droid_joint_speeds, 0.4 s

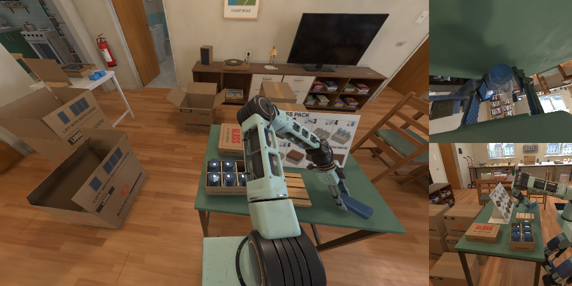R joints -4 71 -60 106 17 34 -94, 251 -451 32, -51 -52 -69, 71 -70 0, 62. Torso joints 308. Base. Camera 1 133 666, 70 -2 -72, -3 -100 0

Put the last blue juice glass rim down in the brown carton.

[-0.32, 0.61, -0.16, -0.19, -0.11, 0.28, 0.49, 0.55, 0.000, 0.000, 0.000, 0.000]
